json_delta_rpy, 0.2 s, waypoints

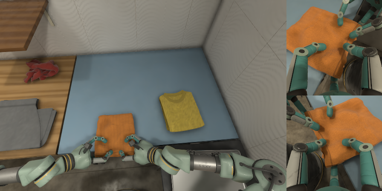R 435 -79 24, 36 70 -62, 63 -67 -39, 45, tips 0 -31 146, 26 15 146, -26 15 146. L 439 15 30, 36 -70 -62, -63 -67 39, 47, tips 0 33 146, 27 -15 145, -27 -16 145. Base. Camera 281 -144 729, 52 -4 -86, -9 -100 0

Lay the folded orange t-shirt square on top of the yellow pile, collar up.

{"right": {"position": {"x": 0.5, "y": -1.0, "z": -0.4}, "rotation": {"roll": 0.0, "pitch": 0.1, "yaw": -3.0}, "thumb": {"thumb_x": 0.0, "thumb_y": -0.2, "thumb_z": -0.1}, "index": {"index_x": 0.7, "index_y": 0.3, "index_z": 0.2}, "middle": {"middle_x": -0.2, "middle_y": 0.2, "middle_z": 0.1}}, "left": {"position": {"x": -0.3, "y": 2.6, "z": -2.2}, "rotation": {"roll": -0.1, "pitch": 0.1, "yaw": 3.0}, "grip": 0.28, "thumb": {"thumb_x": 0.0, "thumb_y": -2.9, "thumb_z": 0.5}, "index": {"index_x": -2.3, "index_y": 1.4, "index_z": 0.5}, "middle": {"middle_x": 2.3, "middle_y": 1.9, "middle_z": 0.5}}, "base": {"forward": -0.1, "left": 0.0, "turn_left": 0.0}}
